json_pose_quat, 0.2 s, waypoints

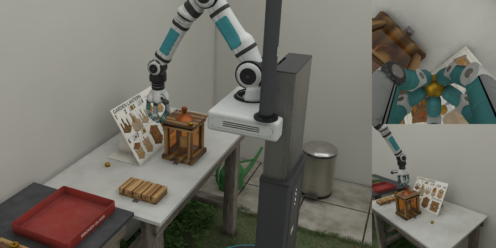R 503 8 242, 0 0 -100, 100 -9 0, 19, tips 0 -17 145, 17 -6 145, 10 14 144, -10 14 145, -16 -5 145. Base. Camera -486 1676 1073, 41 -81 -41, -89 -45 -1
{"arm": {"position": [0.503, 0.008, 0.242], "rotation": [0.001, -0.739, -0.674, -0.002], "gripper": 0.019, "thumb": [0.000, -0.017, 0.145], "index": [0.017, -0.006, 0.145], "middle": [0.010, 0.014, 0.144], "ring": [-0.010, 0.014, 0.145], "little": [-0.016, -0.005, 0.145]}, "base": [0.000, 0.000, 0.000]}

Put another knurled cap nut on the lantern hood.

{"arm": {"position": [0.503, -0.004, 0.250], "rotation": [0.002, -0.583, -0.812, 0.001], "gripper": 0.004, "thumb": [0.000, -0.011, 0.141], "index": [0.005, -0.001, 0.138], "middle": [0.004, 0.006, 0.139], "ring": [-0.003, 0.006, 0.139], "little": [-0.005, -0.002, 0.138]}}
